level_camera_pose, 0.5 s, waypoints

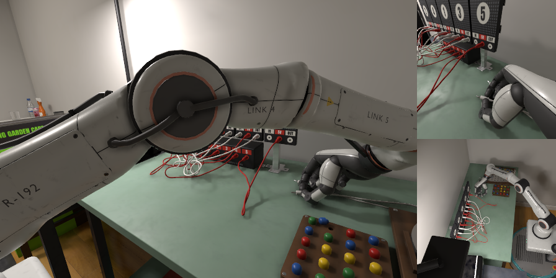R 243 319 492, -50 86 13, 24 -1 97, 0, tips 25 51 154, 26 77 156, 9 62 101, -14 57 90, -30 56 81. Base. Camera 1097, -2 28 96, 100 6 0
R561580373450586513524499597000t500500500i500500500m500500500r500500500l500500500 B500500500

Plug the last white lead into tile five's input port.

Rt500508497i501493496m500500493r499501493l500502494
